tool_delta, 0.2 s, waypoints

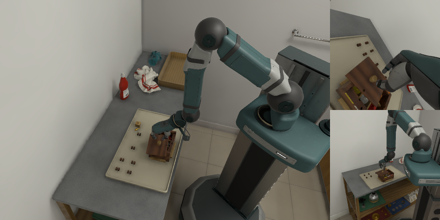R 31 908 725, -4 98 18, -100 -5 3, 13, tips 16 27 124, 15 67 126, 6 43 74. Base. Camera 1047, 4 70 71, 100 -6 0

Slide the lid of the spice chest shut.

R499500497506516521499t500500500i500500500m500500500 B500500500
